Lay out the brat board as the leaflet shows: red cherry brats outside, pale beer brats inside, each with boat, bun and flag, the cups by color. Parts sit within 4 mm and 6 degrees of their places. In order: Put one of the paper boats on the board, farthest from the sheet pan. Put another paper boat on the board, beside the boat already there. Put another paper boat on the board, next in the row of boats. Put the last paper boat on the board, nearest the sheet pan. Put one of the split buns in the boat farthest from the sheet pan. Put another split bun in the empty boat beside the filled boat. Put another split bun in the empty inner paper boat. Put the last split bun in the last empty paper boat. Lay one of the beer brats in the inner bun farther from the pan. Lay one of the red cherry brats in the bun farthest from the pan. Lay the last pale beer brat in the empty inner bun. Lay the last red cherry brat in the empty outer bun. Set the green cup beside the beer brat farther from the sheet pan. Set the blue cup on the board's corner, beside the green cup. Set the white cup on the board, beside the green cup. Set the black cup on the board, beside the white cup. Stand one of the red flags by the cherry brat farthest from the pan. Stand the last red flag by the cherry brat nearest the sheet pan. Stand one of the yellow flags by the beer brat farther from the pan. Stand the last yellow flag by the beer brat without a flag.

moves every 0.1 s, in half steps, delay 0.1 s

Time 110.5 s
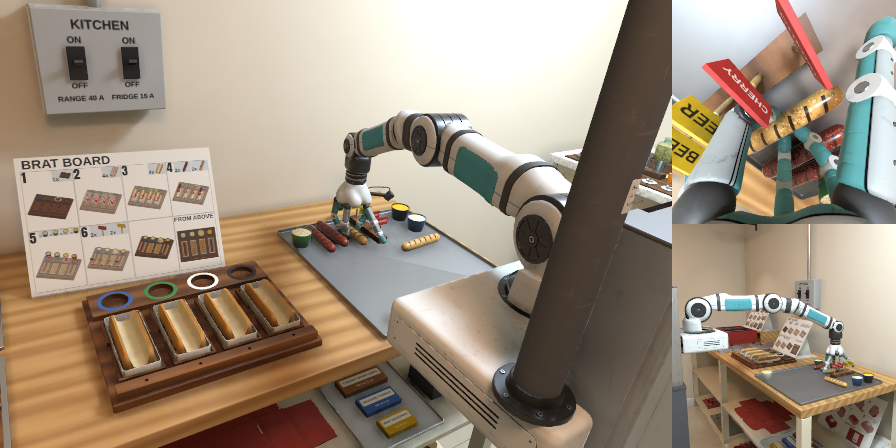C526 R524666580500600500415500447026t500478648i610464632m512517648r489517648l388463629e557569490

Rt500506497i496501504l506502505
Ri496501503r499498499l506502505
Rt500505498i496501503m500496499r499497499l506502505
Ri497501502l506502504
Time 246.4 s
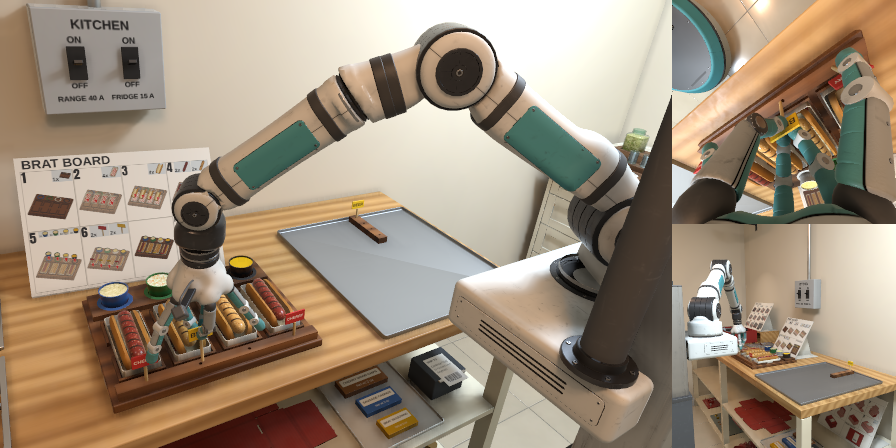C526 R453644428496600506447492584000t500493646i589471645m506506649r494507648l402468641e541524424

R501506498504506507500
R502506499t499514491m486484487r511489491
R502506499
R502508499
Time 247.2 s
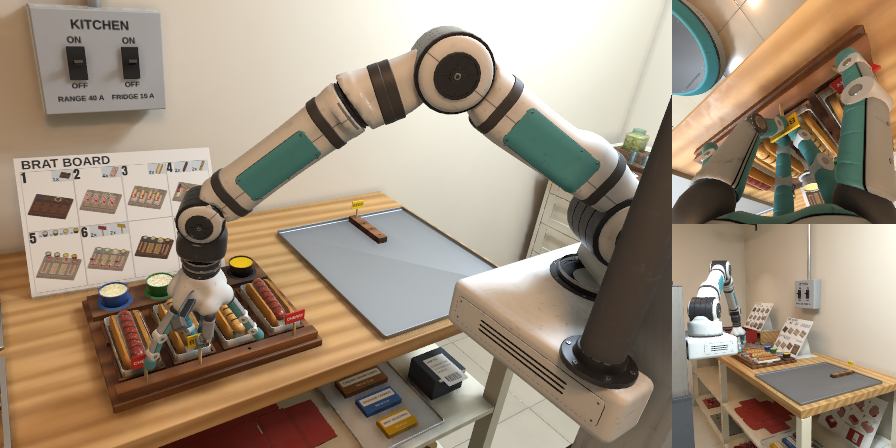C526 R453649428493599509450489586000t500493646i589471645m505506649r494507648l402468641e540526423

R502506499
R502508499
R502506499t500507496m493491494r506494496l499500499
Rt500499500m500499500r500499500l499500500
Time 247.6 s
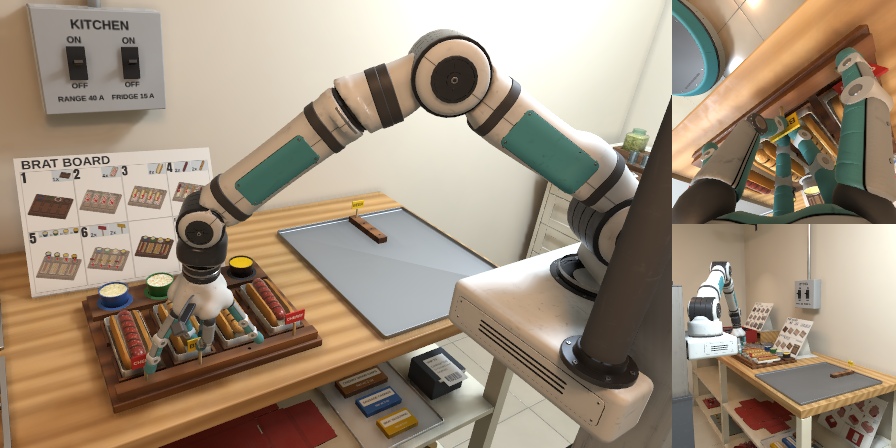C526 R453651428493599509450489586000t500493646i589471645m505506649r494507648l402468641e539527423

Rm501501499r500501500
Rr500500499
Rt500500499m500501498r500501499
Rt500499500m500501499l501500501
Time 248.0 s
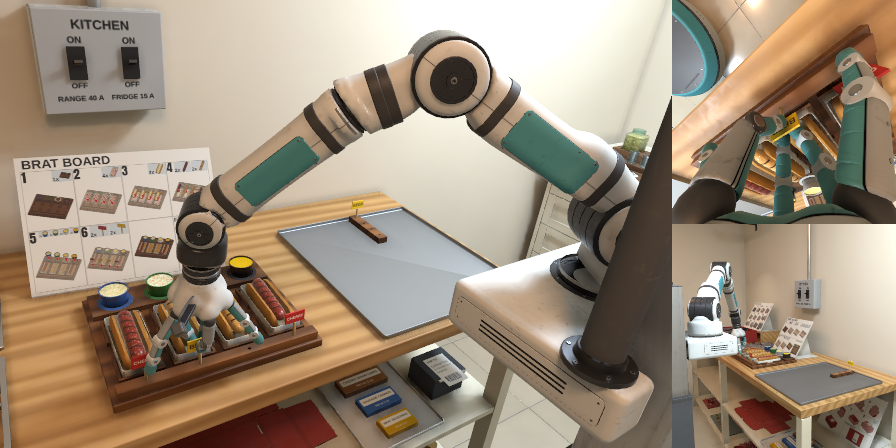C526 R453651428493599509450489586004t500491646i589471645m507508649r493509648l402469641e539527423

Rt500495500i502500499m502504499r497504500l500500501
Rt500491500i512496494m503505499r497505499l493497495
Rt500493500i516495491r498504499l490496492
Rt500497500i515495490m501503499l492497494
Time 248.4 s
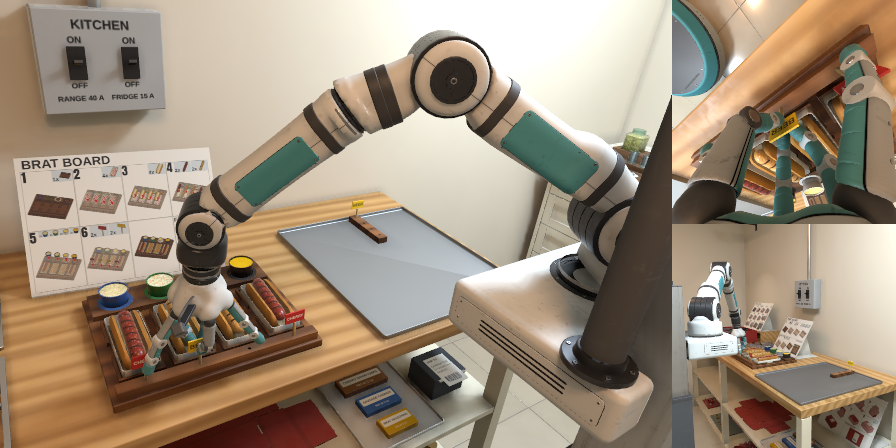C526 R453651428493599509450489586014t500485646i596469642m509511647r491512647l399467639e539527423

Rt500500501i511496492
Ri509497493l496499497
Rl495499496
Ri503499497l496499496
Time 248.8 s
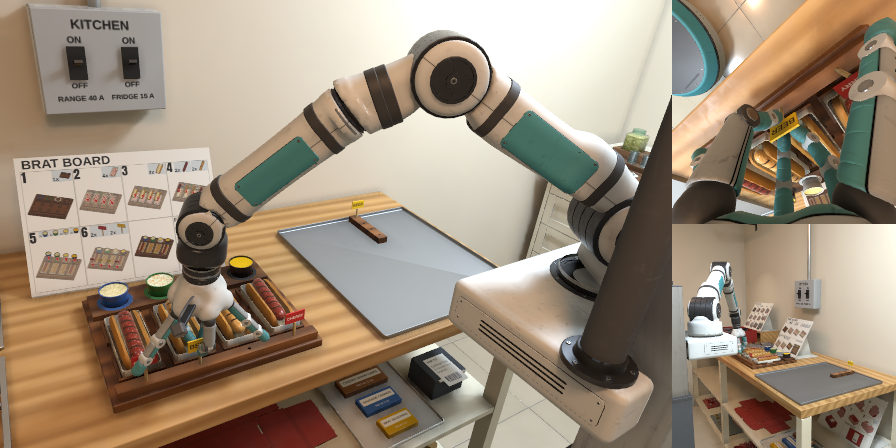C526 R453651428493599509450489586017t500484647i611464631m509513646r490513647l392465634e539527423

Rl496499496
Ri503499497l497499497
hold
R504490501
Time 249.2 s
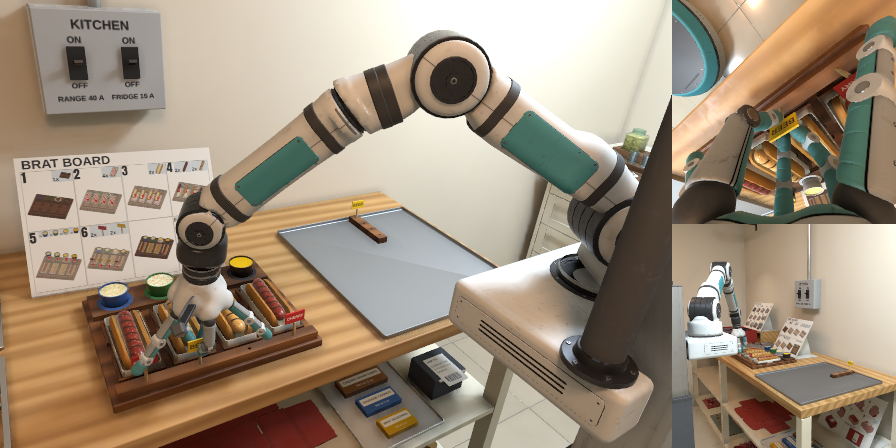C526 R453651428493599509450489586017t500484647i611464631m509513646r490513647l388464630e539527423

R504476501
R505458505t500501500m500499500r501499500
R508440512502500501500
R518438535
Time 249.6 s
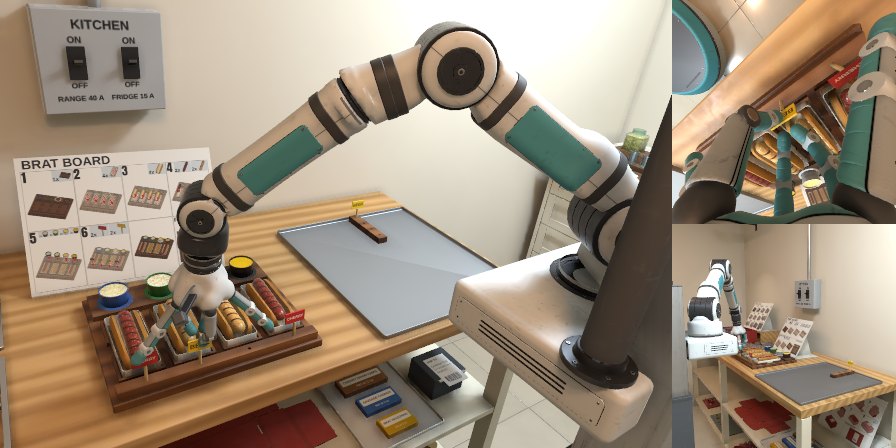C526 R453645429493599509450489586016t500484647i612464630m509513647r490513647l388464629e541524423

R531448562
R540466585
R544486594
R545498596502498499500
